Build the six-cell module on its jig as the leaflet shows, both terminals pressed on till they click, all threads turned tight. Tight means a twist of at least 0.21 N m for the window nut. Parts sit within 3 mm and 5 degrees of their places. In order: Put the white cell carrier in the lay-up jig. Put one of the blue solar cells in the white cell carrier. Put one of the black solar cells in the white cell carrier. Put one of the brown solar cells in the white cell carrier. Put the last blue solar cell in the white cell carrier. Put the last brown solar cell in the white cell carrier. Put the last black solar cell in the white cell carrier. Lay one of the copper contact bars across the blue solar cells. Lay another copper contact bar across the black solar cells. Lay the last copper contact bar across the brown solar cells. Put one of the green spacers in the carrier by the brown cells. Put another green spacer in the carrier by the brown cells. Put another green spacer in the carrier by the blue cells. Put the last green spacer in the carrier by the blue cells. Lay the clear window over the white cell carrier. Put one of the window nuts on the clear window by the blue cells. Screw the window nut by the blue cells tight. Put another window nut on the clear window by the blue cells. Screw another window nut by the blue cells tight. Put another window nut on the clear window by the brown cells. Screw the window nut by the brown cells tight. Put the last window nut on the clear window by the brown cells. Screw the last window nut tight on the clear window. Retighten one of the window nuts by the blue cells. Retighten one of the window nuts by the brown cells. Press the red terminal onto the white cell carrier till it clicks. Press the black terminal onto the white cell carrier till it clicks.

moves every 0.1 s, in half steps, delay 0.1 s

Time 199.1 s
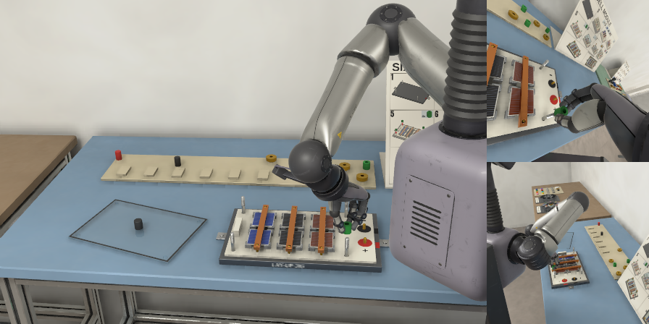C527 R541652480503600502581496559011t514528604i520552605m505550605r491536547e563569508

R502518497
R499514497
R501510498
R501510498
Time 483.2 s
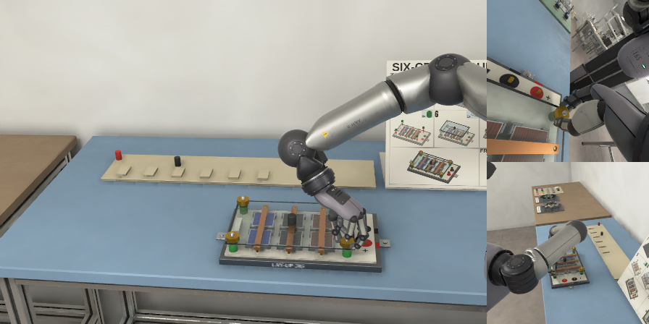C527 R542661480503600498580497440018t512522604i520552605m504554605r491535547e587589495

R501500496500518500500
R501500496500518500500
hold
hold
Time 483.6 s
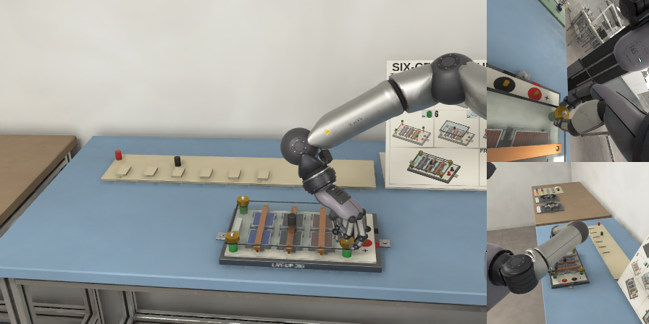C527 R542661480502600498574497433018t512522604i520552605m504554605r491535547e589589496

hold
hold
R499500497500506500500
R499500497500512500500
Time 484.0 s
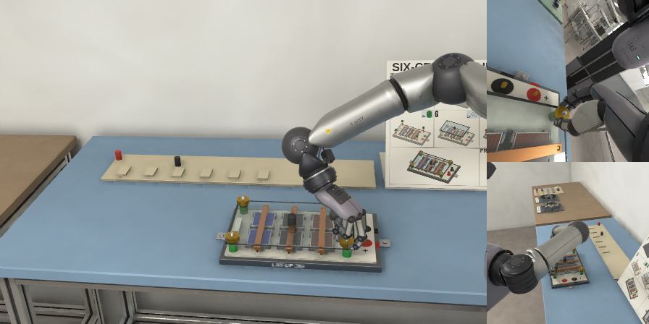C527 R542661480502600498573497431018t512522604i520552605m504554605r491535547e589589496

R499500497500516500500
R501500496500516500500
R499500497498516499500
R499500497498516499500
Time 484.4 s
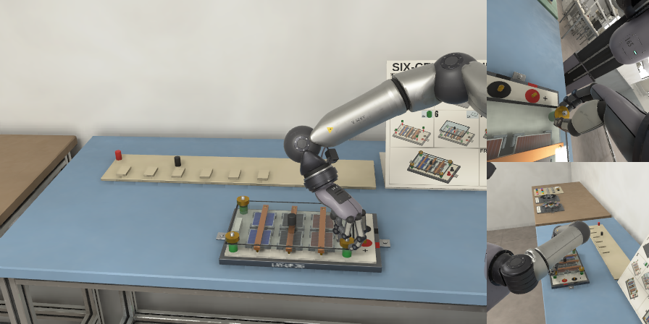C527 R542661480502600498567497426018t511522604i520552605m504554605r491535547e590589497

R499500497500518500500
R501500496500518500500
R499500497500518500500
R499500497500516500500
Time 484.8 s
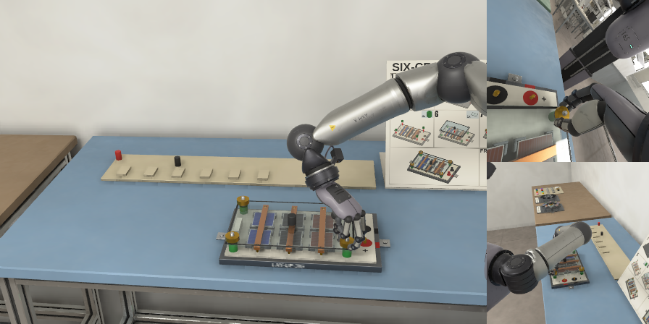C527 R542661480502600497560497420018t511522604i520552605m504554605r491535547e592589498

R499500497500516500500
R499500497500516500500
R499500497500518500500
R499500497500518500500
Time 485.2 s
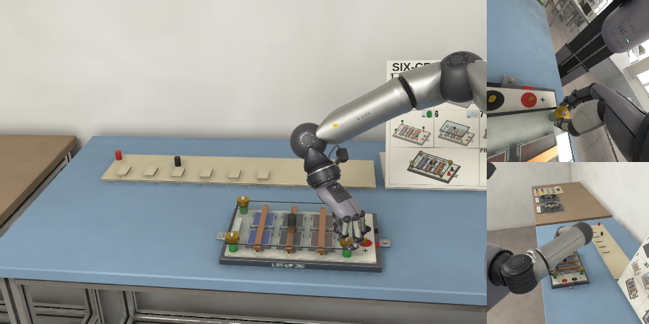C527 R542661480502600497553497415018t511522604i520552605m504554605r491535547e593589499

R499500497500518500500
R499500497500516500500
R499500497500516500500
R499500497500516500500
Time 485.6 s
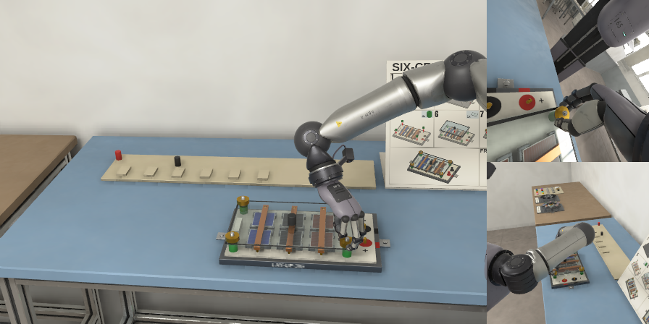C527 R542661480501600497545497411018t510522604i520552605m504554605r491535547e595589500

hold
R498500496500508500500
hold
hold
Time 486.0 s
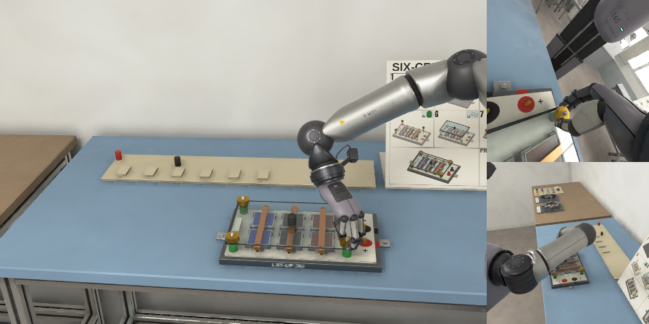C527 R542661480501600497541497409018t510522604i520552605m504554605r491535547e596589500

hold
R499500497500506500500
R499500497500510500500
R499500497500514500500
R499500497500516500500
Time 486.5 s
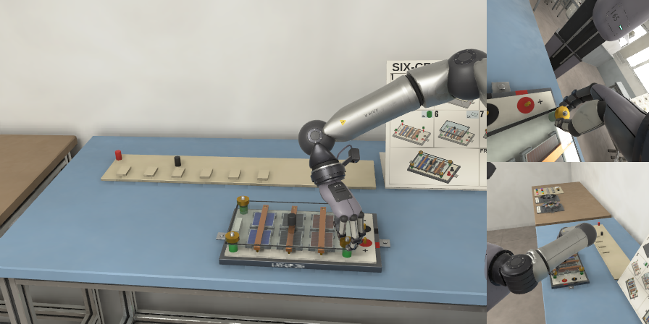C527 R542661480501600497537497407018t510522604i520552605m504554605r491535547e597588500

R498500496500518500500
R498500496498518499500
R498500496500518500500t509532486m501483492r500501499
R498500496500518500500
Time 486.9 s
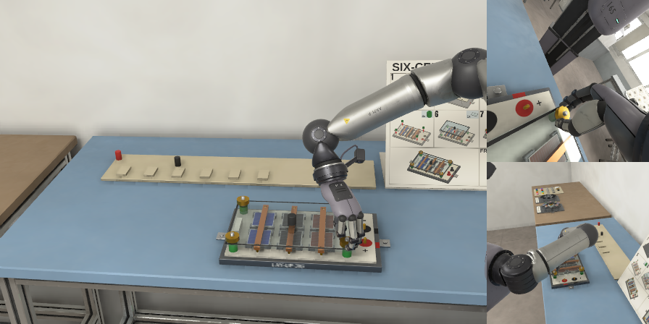C527 R542661480501600497529496404018t509522604i520552605m505555605r491536547e599588501

R499500497500518500500
R499500497500518500500
R498500499500518500500
R498500499500518500500
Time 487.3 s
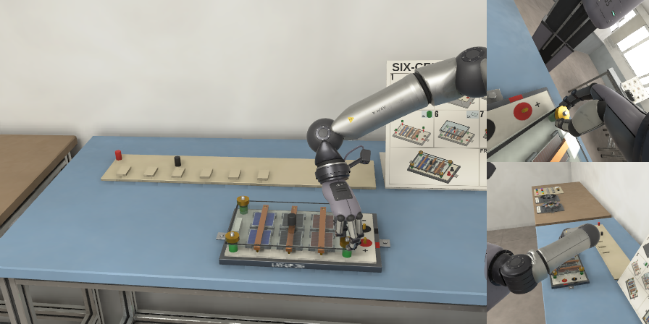C527 R542661480500600497519497402018t509522604i520552605m508555605r491536546e601588502

R498500499500518500500t511532486
R498500499500516500500
R498500499500512500500
hold
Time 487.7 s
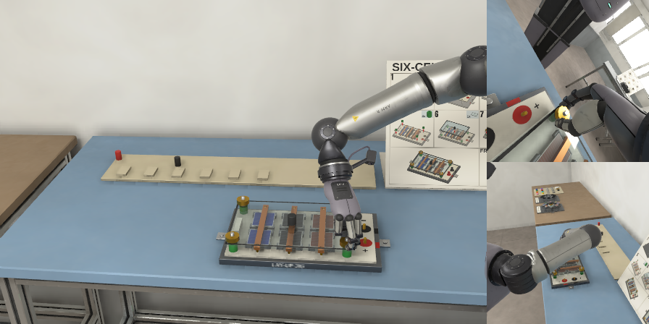C527 R542661480500600497511497401018t510522604i520552605m508555605r491536546e603588502

Rt511533485m496482491
hold
hold
R497500498500506500500
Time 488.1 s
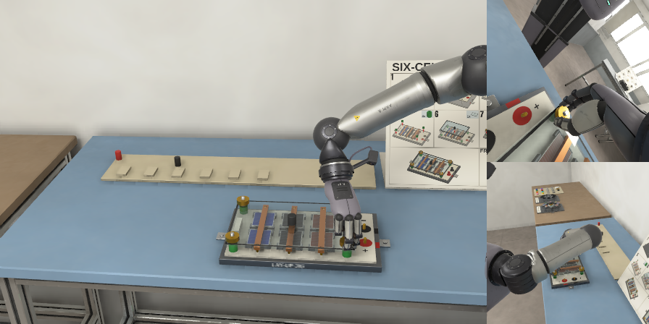C527 R542661480500600497510497401017t513523604i520552605m501553605r491536546e604588502

R499500497498510499500t508531486i497483493m503485493
R499500497500514500500
R499500497500514500500
R501500498501514498500
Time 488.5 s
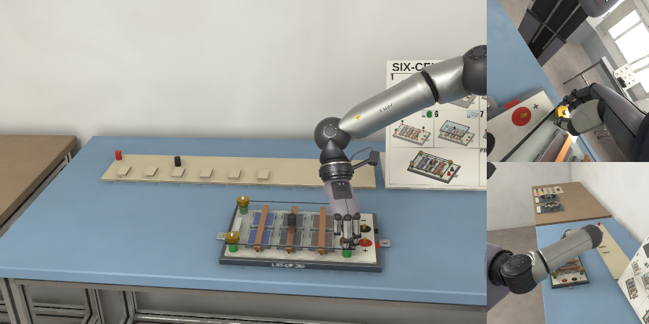C527 R542661480500600496505496400017t513523604i521552605m503553605r491536546e605588503

R501500498500514500500
hold
hold
hold
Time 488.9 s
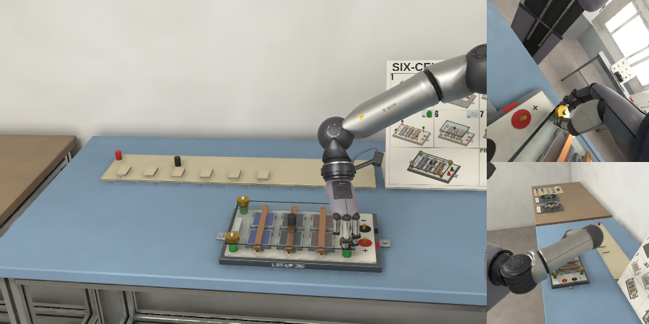C527 R542661480500600496499496400017t513523604i521552605m503554605r491536546e606587503

Rt507531486
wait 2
Rt503517495i498491497m501492497
Rt501500500i500499500m500499500
R499500497500498500500t500498500i500502500m500501500
R499500497501496498500t501497500i500503500m500502500
R499502497501486498500t501497500i499504500m500503500
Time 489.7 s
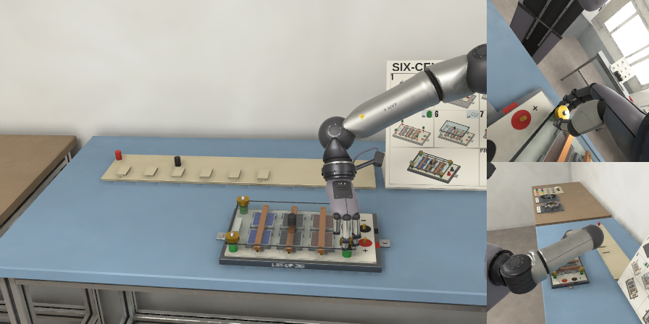C527 R542661480500600496500496400022t512521604i521555606m503556606r491536546e606587503

R501500498500476500500t501494500i500508500m500506500r500499502
R500500500500454500500i499506499m501506499r500498505
R498500499500440500500i499503500m502503500r500498506
R498500499500448500500r501498505
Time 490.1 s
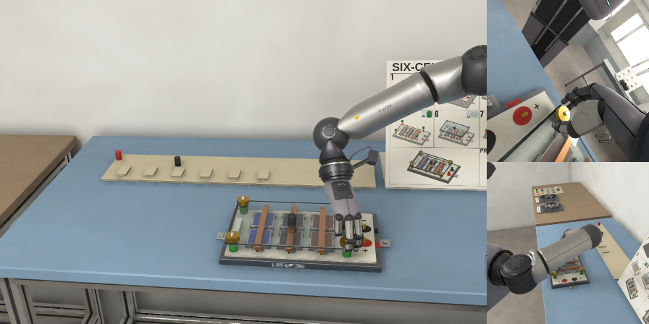C527 R543661480501600497519497402032t513517604i520561605m504562605r491534551e602588502

R497500498500466500500t499497501r501499504
hold
Rr500500502
hold
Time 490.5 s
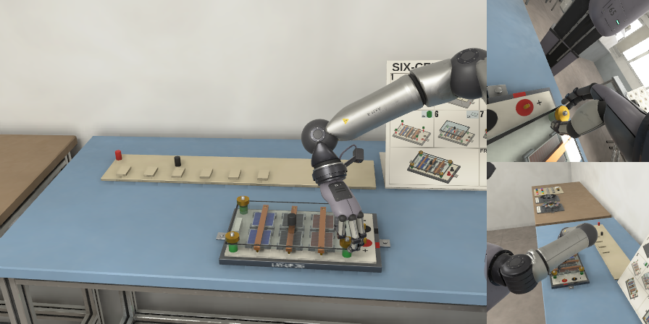C527 R542661480501600497533497406033t514516605i520561606m505562606r492533555e598588501

Rt498499500
hold
hold
Rt498500500
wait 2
R495502497t499505500i500494500m500494500
R492502497
Rt499505500i500493500m500494500
Rt499505500i500493500
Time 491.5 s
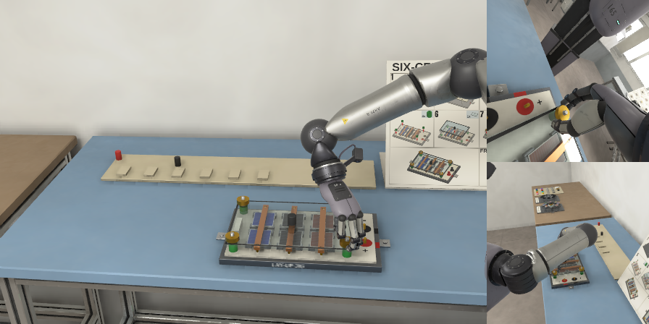C527 R542661480501600497533497406025t514519605i520556606m505557606r492533555e598588501

Rt499505500i500498499m500499499
Rt499505500
R497502498500506500500t500508498i499492498m500495498
R498502496498510499500t501519494i498485496m500488496r500500498
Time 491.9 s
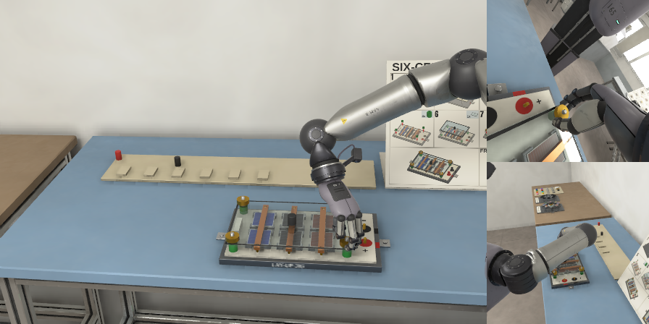C527 R542660480501600497533497406022t513522605i521556606m505556605r492533555e598588500

R498502496498516499500t502530487i497480493m500483493
R498502499500518500500t503532485i496480492m499483492r500500497
R497502498500518500500
R497502498499518502500r500500498
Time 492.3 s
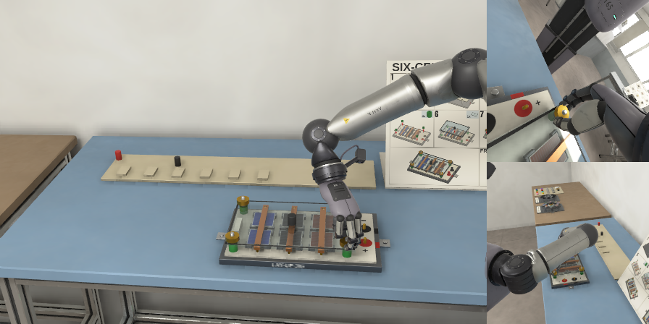C527 R542661480501600497525497403018t512523604i520553606m504555605r492533552e599588501

R495500497499518502500t505531486r500500498
R495500497499518502500
R493500495500518500500r500500498
R492500497500520500500
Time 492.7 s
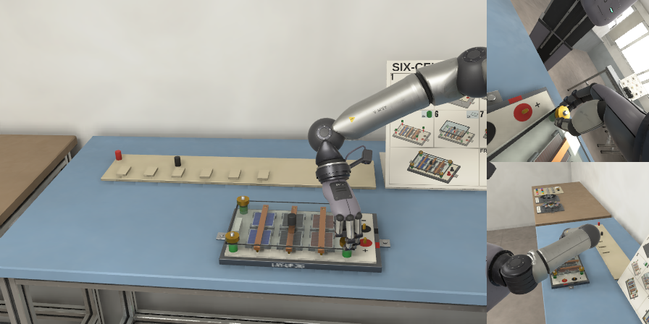C527 R542661480501600496516496401018t511523604i519552605m503555605r492533550e602588502

R492500497500520500500i498482493r500501498
R492500497500520500500
R492500497500520500500
R494500498500520500500t508532486r500501499
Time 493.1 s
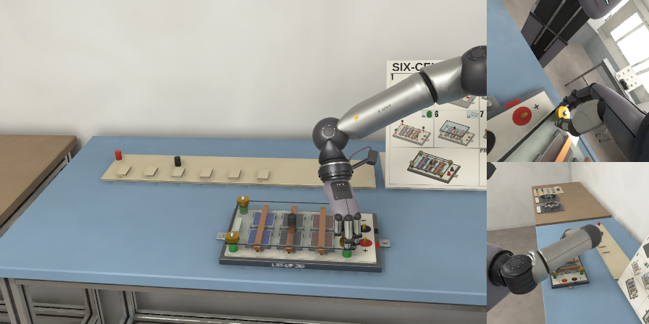C527 R542661480501600497507497400018t510523604i520552606m503554605r492534548e604588502

R495500497499520502500
R495500497499518502500
R495500497499518502500m502485493r500501499
R495500497500518500500
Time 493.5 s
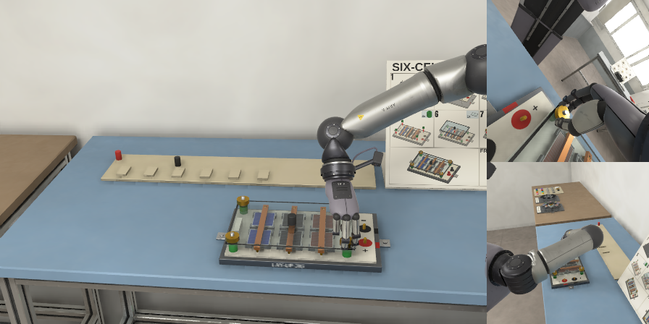C527 R542661480500600496497496400017t510523604i521552606m504554605r492536547e606587503

hold
Rt510532486i496482492
hold
hold
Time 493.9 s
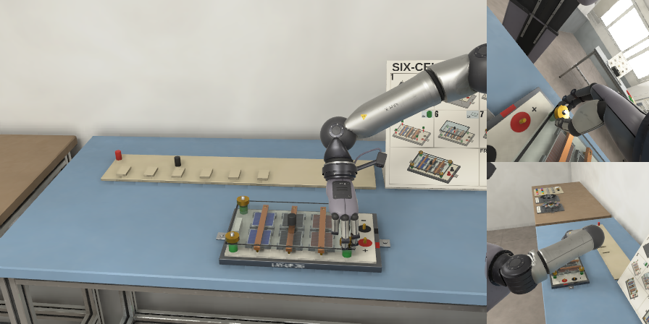C527 R542661480500600496492496400017t510523604i524551605m505554605r492536547e607587503

hold
Rt508525491i494485494m499488495
Rt503509498i498495499m500496499
Rt500499500i500501500m500501500
Rt500498500i501502500m501502500
Rt500497500i500503500m500503500
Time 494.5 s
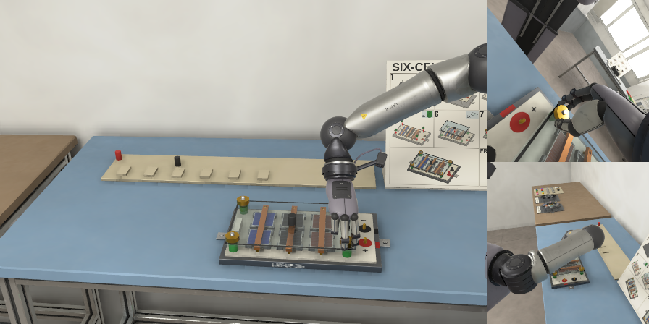C527 R542661480500600496492496400021t510521604i524553606m505556605r492536547e607587503

Rt500496500i500504500m500504500
Rt502493500i500510499m500507500r500499504
Rt503493500i498508499m500504499r500498505
Rt504494501i497505500m500502500r500498506
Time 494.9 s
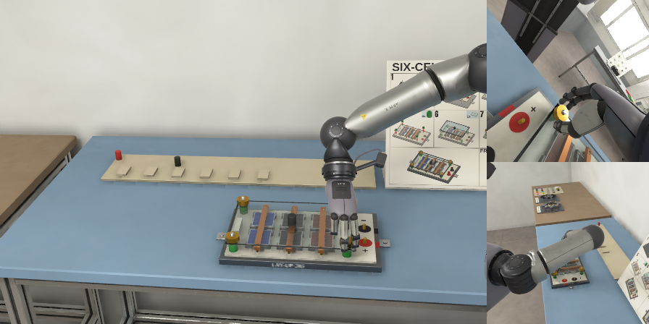C527 R542661480500600496492496400033t511516604i524561605m505562605r492535550e607587503

Ri497501500r500499504
Rr500500503
R500502500t502498500r500500502
Ri499500500
Rt502499500
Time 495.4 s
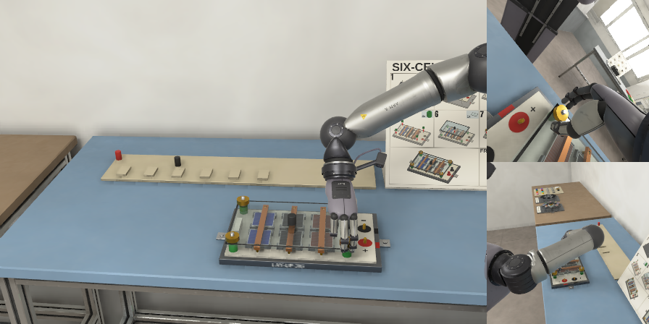C527 R541661480500600496492496400035t513515605i520562605m505562605r492534555e607587503

hold
Rt501499501
Rt501500501
hold
Rt501500500
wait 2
R501476498
R501450498t501500500
R500424500t500501500
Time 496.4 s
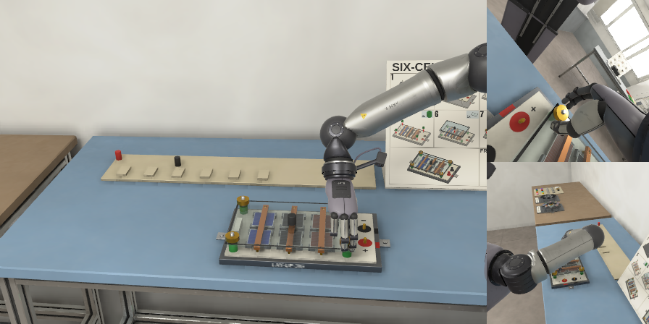C527 R542658480500600496492496400035t514515605i520562605m505562605r492534555e608586503

R499418497t499501500
R499438497
Rt499501500
hold
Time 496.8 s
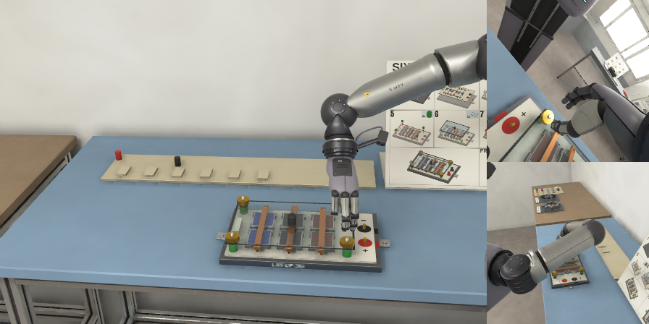C527 R542648480500600496492496400034t513516605i520562605m505562605r492534555e610581503

hold
hold
R499498497
hold
hold
hold
R498498496
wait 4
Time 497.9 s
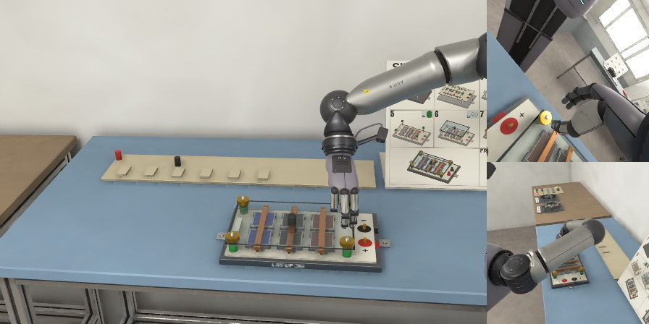C527 R541647480500600496492496400033t513517605i520562605m505562605r492534555e610581503

B503502500
B511507500
B524514500
B536521499
B546526499
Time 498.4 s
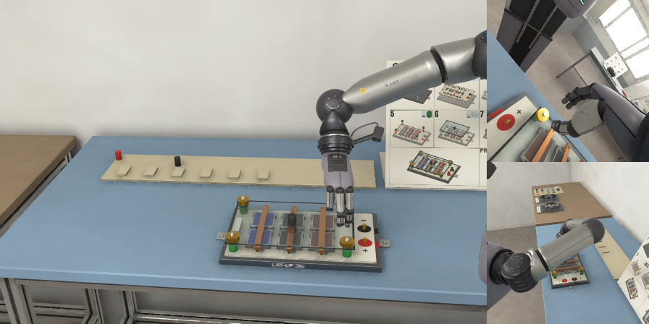C527 R536647481500600496492496400033t513517605i520562605m505562605r492534555e600581506

B553530499
B556533500
B555533499
B552530499
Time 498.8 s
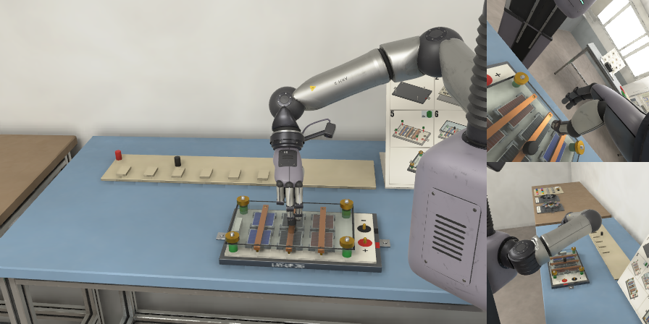C527 R511647490500600496492496400033t513517605i520562605m505562605r492534555e576581514

B545526499
B536521500
B524514500
B511506500
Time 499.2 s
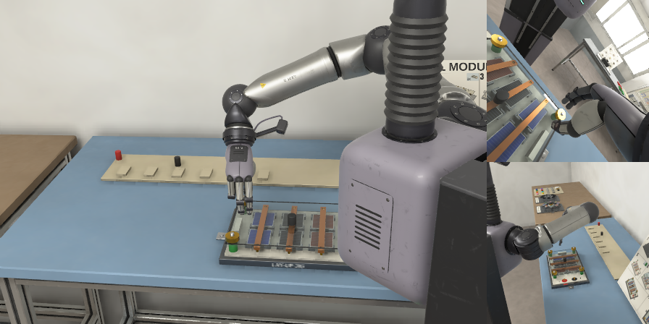C527 R492648497500600496491496400033t513517605i520562605m505562605r492534555e560581519

hold
hold
hold
hold
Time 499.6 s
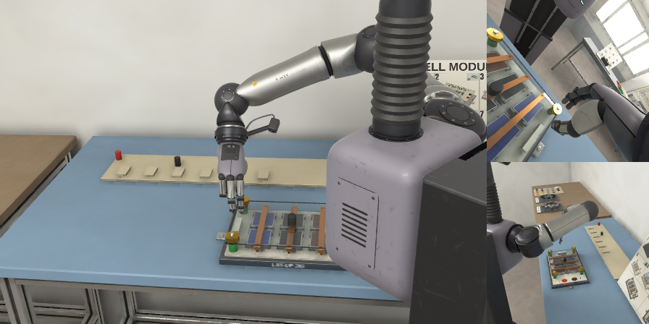C527 R492647497500600496491496400033t513517605i520562605m505562605r492534555e559581520

hold
hold
hold
R501498516500490500500
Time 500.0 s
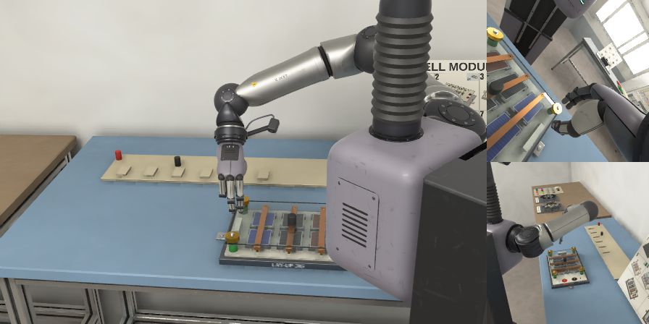C527 R491647497500600496491496400033t513517605i520562605m505562605r492534555e559581520

R500498539502480501500
R502498572502464501500
R503498597503452499500
R505500613503442499500
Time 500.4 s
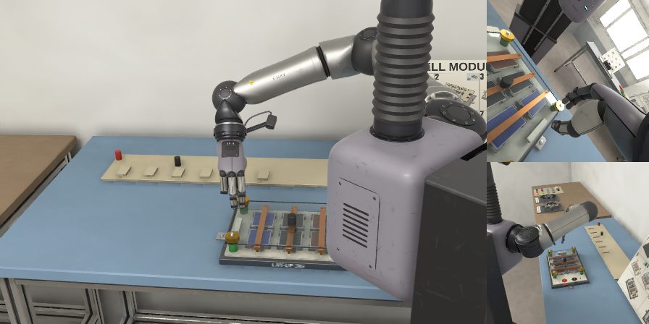C527 R491647504500600497503497400033t513517605i520562605m505562605r492534555e556583519

R504502614504442501500
R503516590503452499500
R503528558503468499500
R502528528
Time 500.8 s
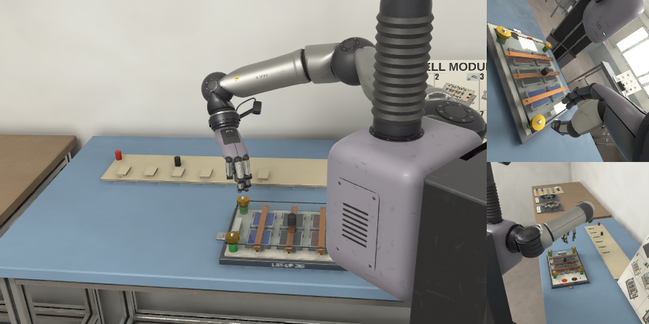C527 R492649522501600498533498406033t513517605i520562605m505562605r492534555e546588517

hold
hold
R501500498502498501500
hold
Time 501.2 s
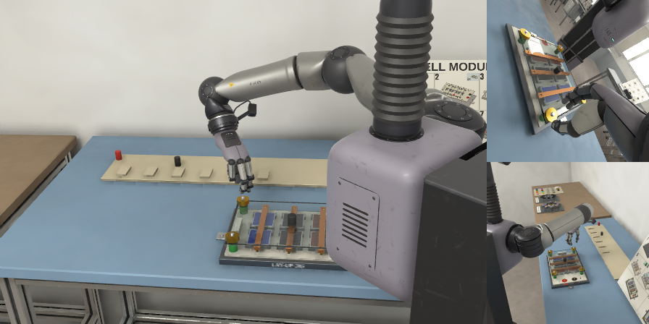C527 R492652523501600498536498407033t513517605i520562605m505562605r492534555e545589517

R499498497
hold
hold
R501510496498508499500
R502524494498516499500
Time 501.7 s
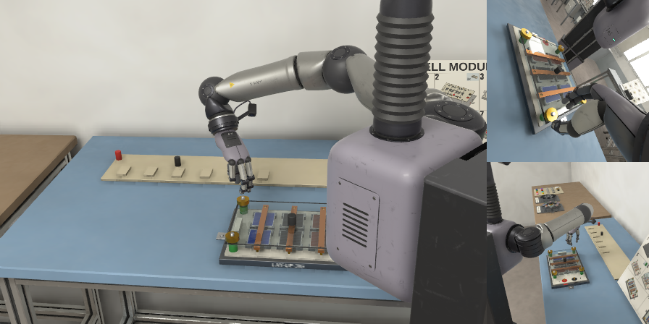C527 R492652523500600499536499407033t513517605i520562605m505562605r492534555e545589517

R502538494497518498500
R502544494498516499500
R501540496
R501530496500506500500
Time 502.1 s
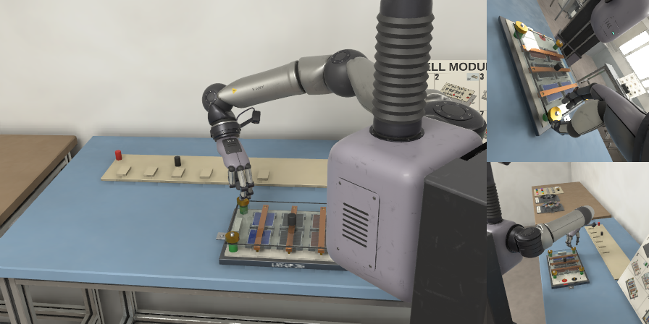C527 R492657523501600497528497404033t513517605i520562605m505562605r492534555e546592517

hold
R499508497
hold
hold
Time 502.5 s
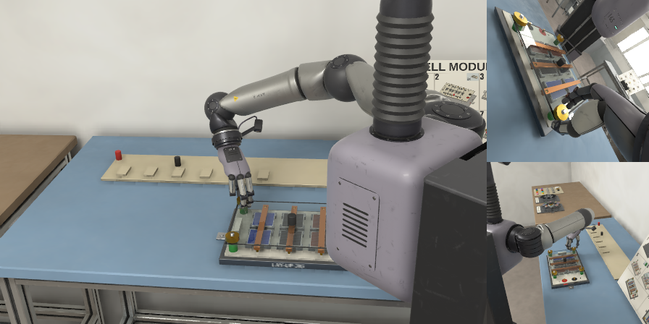C527 R492661523501600497526497404033t513517605i520562605m505562605r492534555e546594518

hold
Rt500504500i500497500m500495500
R501498498t500505500i500496500
Rt500505500i500496500m500495500
Rt500505500i500496500m500495500
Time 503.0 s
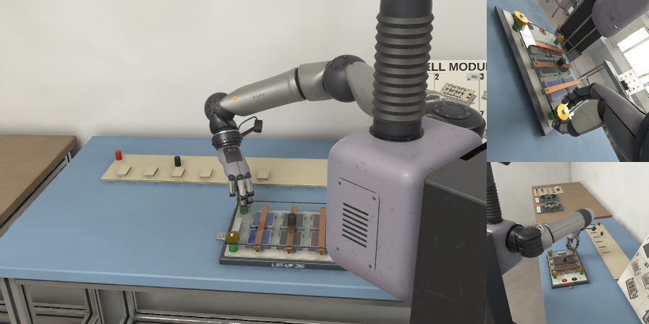C527 R492661523501600497526497404025t513521605i520559605m505558606r492534555e546594518

Rt500505500i500496501m500499500
R501498498t500501499i500501500m500498499
Rt501513496i499495498m500493497r500500499
Rt502524491i498489496m500487494r500500497
Rt503527489i498487496m499485494
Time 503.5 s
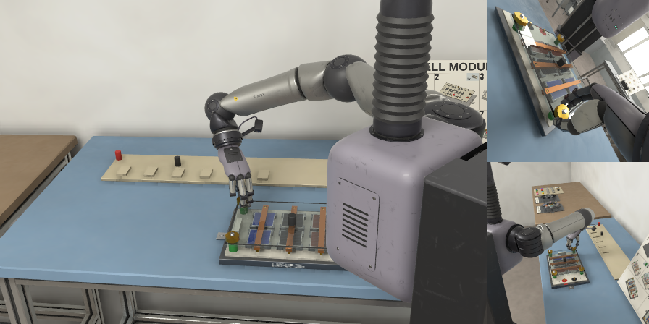C527 R492661523501600497526497404021t513523604i520557605m505557605r492534555e546594518

Rt502523492i499489497m499487495
Rt502521492i499490497r500500498
Rm501489495r500500498
Rr500500498
R501496496500506500500
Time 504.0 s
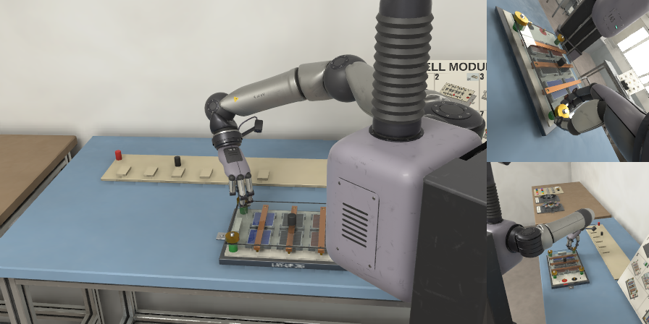C527 R492661523501600497526497404020t513524604i520556605m505556605r492534550e546594518

R501496496500510500500r500500498
R501496498500514500500
R501496498500516500500
R502496497500518500500r500501499
